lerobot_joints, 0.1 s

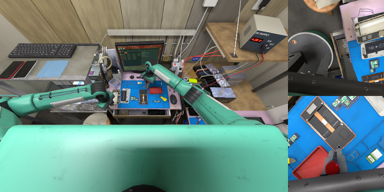R joints 49 8 -58 60 -121 92 74, 619 -24 65, -24 14 -96, 55 84 -2, 6. L joints 51 57 -82 127 58 -83 -44, 395 237 136, 0 1 -100, 91 -42 -1, 27. Torso joints 741. Base. Head 0 60. Camera 122 1 765, 49 0 -87, 0 -100 0
{"right_j1.pos": 49.2, "right_j2.pos": 7.7, "right_j3.pos": -58.0, "right_j4.pos": 59.6, "right_j5.pos": -121.1, "right_j6.pos": 92.5, "right_j7.pos": 74.5, "right_grip.pos": 5, "left_j1.pos": 50.8, "left_j2.pos": 56.8, "left_j3.pos": -82.2, "left_j4.pos": 126.7, "left_j5.pos": 57.6, "left_j6.pos": -83.0, "left_j7.pos": -44.0, "left_grip.pos": 24, "t1.pos": 741.3, "forward.pos": 0.0, "left.pos": 0.0, "turn_left.pos": 0.0, "pan.pos": -0.1, "tilt.pos": 60.1}

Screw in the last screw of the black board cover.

{"right_j1.pos": 53.1, "right_j2.pos": 4.7, "right_j3.pos": -63.9, "right_j4.pos": 53.8, "right_j5.pos": -120.3, "right_j6.pos": 95.4, "right_j7.pos": 47.1, "right_grip.pos": 0, "left_j1.pos": 50.7, "left_j2.pos": 56.7, "left_j3.pos": -82.3, "left_j4.pos": 126.7, "left_j5.pos": 57.5, "left_j6.pos": -82.9, "left_j7.pos": -44.0, "left_grip.pos": 24, "t1.pos": 742.2, "forward.pos": 0.0, "left.pos": -0.1, "turn_left.pos": 0.0, "pan.pos": -0.1, "tilt.pos": 60.1}
